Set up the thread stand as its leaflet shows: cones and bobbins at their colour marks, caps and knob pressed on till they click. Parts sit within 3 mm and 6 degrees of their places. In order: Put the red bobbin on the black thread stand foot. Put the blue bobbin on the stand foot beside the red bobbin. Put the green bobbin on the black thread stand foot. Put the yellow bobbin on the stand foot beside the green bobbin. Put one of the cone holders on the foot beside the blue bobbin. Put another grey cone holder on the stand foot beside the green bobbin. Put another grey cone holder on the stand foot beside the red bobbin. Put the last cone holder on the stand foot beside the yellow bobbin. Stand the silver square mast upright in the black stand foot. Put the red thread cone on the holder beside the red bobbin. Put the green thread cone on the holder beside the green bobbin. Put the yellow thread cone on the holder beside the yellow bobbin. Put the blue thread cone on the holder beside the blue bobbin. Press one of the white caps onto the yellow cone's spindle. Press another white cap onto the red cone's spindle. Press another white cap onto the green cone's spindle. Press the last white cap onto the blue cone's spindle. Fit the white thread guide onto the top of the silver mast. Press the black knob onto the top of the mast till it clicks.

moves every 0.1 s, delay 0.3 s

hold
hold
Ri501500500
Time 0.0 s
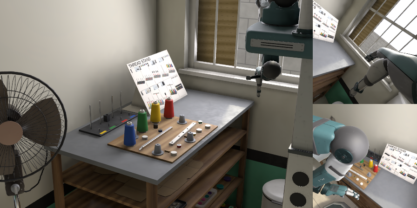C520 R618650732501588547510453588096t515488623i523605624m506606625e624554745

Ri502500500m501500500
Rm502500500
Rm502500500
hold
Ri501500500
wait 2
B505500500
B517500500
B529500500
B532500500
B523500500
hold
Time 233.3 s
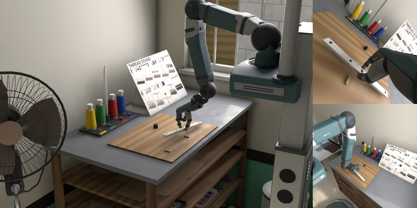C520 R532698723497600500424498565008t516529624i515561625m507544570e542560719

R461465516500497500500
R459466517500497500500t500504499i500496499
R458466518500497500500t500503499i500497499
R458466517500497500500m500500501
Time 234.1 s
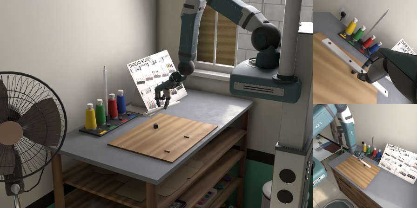C520 R505674734497600500420498560008t515529625i515561625m507544569e547536709

R459466517
R459467517500498501500
R458466517t500504499
R458467517500498500500i500497499
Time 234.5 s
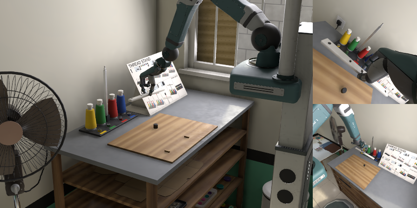C520 R487659742497600500418498557008t515529625i516561626m507544570e549530705

R459467517t500503499
R459467517500499501500i500498499m500500501
R458468517500499501500t500502500
R458469518t500504499i500496499
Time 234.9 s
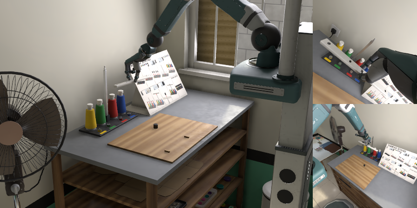C520 R469645749497600500417498555008t515529625i516561626m507544569e548530703

R457472518500499500500t501505499i501495499
R458477518501498501500m500500499
R468490513501499501500t500505499
R480503508
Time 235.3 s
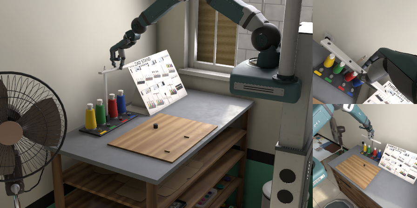C520 R451632756497600500416498554008t515529625i515561625m507544570e544536704

R491505504
hold
R500499500t500504499i500496499
Rt500503499i500497499
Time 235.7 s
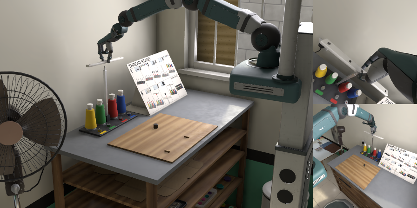C520 R438627762498600500415498553008t515529625i516560625m507544569e538549707

hold
Ri500498499m499500501
Rt501505499i501495499
Rm499500500
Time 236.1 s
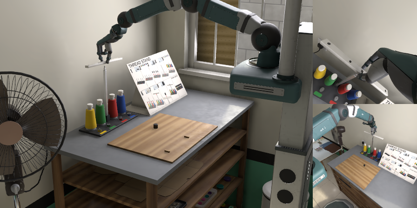C520 R437627762497600500415497553008t515529624i515561625m507544569e538551707

R500500500m500500499
R499501501499501500500
R499503503499502500500
R499506502
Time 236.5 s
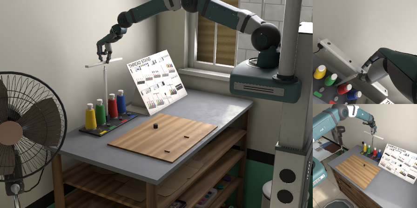C520 R437627762497600500415497553008t515529624i516560626m506544570e538550707

R500508501
R500509500
R500509500i500497499
R500509500t500504500
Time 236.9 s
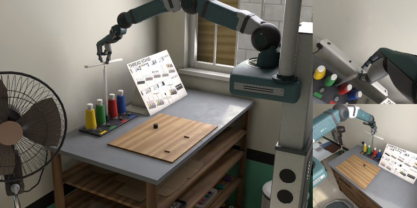C520 R436629763497600499416498554008t515529624i516560626m506544569e537552708

R500508500
R500508500m500500501
R500508500t500503499i500498499
hold
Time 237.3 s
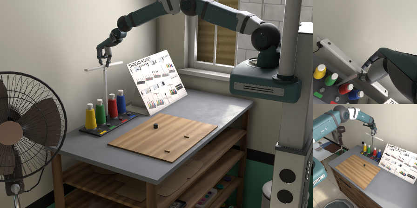C520 R436633763497600499416498554008t515529625i516561626m506544569e537554708

Rm500500501
Rm500500502
Rt501505499i501495499m500500501
Rt500505499m500500499
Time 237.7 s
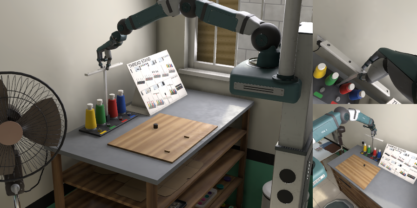C520 R436636763497600499416498554008t515529625i515561625m506544570e536556708

Rm500500498
Rt500504499i500497499
Rt500501500i500499500m500500501
Rt500499500i500501500
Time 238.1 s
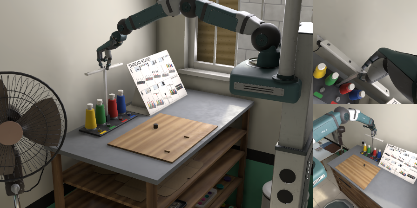C520 R436636763497600499416498554008t515529625i516561625m506544571e536556708

Rt500497500i500503500
Rt500495500i500505500
Ri499506500m500500502
Rt500499500
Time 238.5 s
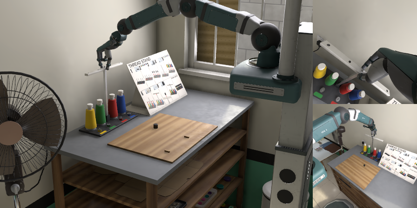C520 R436636763497600499416498554009t515528625i516561626m506544571e536556708

Rm500500502
Ri500501500
Rm500500501
hold
